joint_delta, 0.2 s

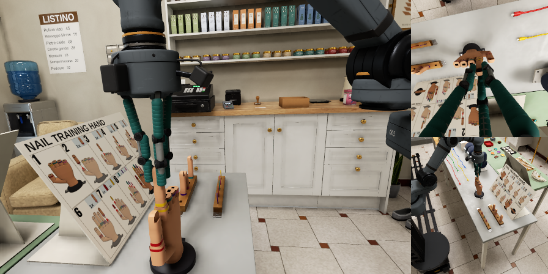R joints -17 -10 39 77 -21 76 -37, 599 237 971, 0 0 -100, -67 74 0, 18. Torso joints 760. Base. Camera 409 575 1127, 28 -93 -24, -96 -28 -4

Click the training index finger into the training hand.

R499500501498499502501510 B500500500
